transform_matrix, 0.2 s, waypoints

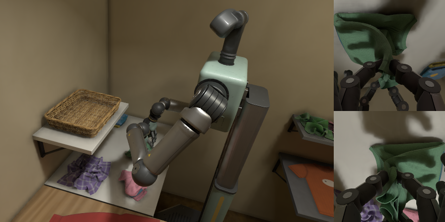R 429 -115 913, 29 6 -95, -96 -1 -29, 0, tips 0 -9 145, 23 77 145, 0 8 149, -23 78 145. L 424 -22 918, 23 -44 -87, 97 7 22, 0, tips 0 8 146, 23 -89 140, 0 -10 148, -23 -85 142. Base. Camera 49 944 1833, 20 -82 -53, -94 -31 13
right matrix: 0.026 -0.956 0.292 0.429 -0.998 -0.008 0.063 -0.115 -0.058 -0.293 -0.954 0.913; gripper: 0.000; thumb: 0.000 -0.009 0.145; index: 0.023 0.077 0.145; middle: 0.000 0.008 0.149; ring: -0.023 0.078 0.145
left matrix: 0.038 0.972 0.232 0.424 0.896 0.070 -0.439 -0.022 -0.443 0.224 -0.868 0.918; gripper: 0.000; thumb: 0.000 0.008 0.146; index: 0.023 -0.089 0.140; middle: 0.000 -0.010 0.148; ring: -0.023 -0.085 0.142
base: 0.000 0.000 0.000

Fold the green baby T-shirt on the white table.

right matrix: 0.025 -0.955 0.295 0.429 -0.998 -0.006 0.063 -0.115 -0.058 -0.296 -0.953 0.913; thumb: 0.000 0.021 0.127; index: 0.023 0.078 0.145; middle: 0.000 -0.037 0.115; ring: -0.023 0.079 0.144
left matrix: 0.038 0.971 0.235 0.423 0.896 0.071 -0.438 -0.023 -0.442 0.227 -0.868 0.919; thumb: 0.000 -0.023 0.125; middle: 0.000 0.035 0.115; ring: -0.023 -0.085 0.143
